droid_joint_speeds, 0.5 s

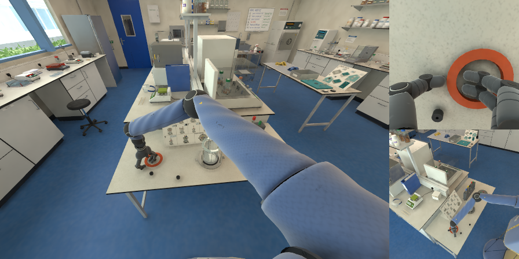R joints 87 -13 -122 66 -60 10 -142, 755 270 803, 0 0 -100, 69 -72 0, 34, tips 0 -29 159, 15 27 160, -15 27 160. Torso joints 809. Base. Camera 143 -11 1634, 76 -9 -65, -12 -99 0

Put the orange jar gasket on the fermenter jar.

[-0.01, -0.01, 0.00, -0.01, 0.00, 0.00, 0.00, 0.88, 0.000, 0.008, 0.000, 0.000, -0.016, -0.001, 0.000, -0.016, -0.001, 0.000, 0.000, 0.000, 0.000]
